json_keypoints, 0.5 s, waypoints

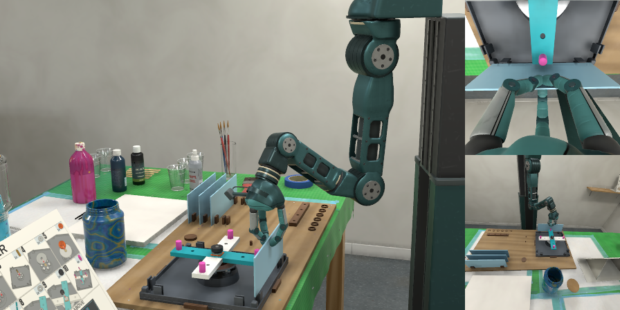R 347 134 144, -5 0 -100, -71 -70 3, 0, tips 0 -6 151, 6 3 151, -10 6 152. Base. Camera 333 1608 753, 6 -97 -25, -100 -6 -3
{"arm": {"points": [352.4, 134.4, 263.7, 353.8, 141.4, 143.5, 339.7, 127.3, 144.1], "thumb": [0.0, -6.4, 151.2], "index": [5.8, 3.3, 150.9], "middle": [-10.1, 5.8, 152.0]}, "base": [0.0, 0.0, 0.000]}

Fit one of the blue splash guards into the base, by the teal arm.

{"arm": {"points": [351.5, 132.8, 250.8, 357.9, 145.1, 130.5, 334.9, 122.3, 131.3], "thumb": [0.0, 10.1, 140.3], "index": [-15.4, -9.2, 134.4], "middle": [13.2, -7.8, 135.4]}, "base": [0.5, 0.0, 0.000]}
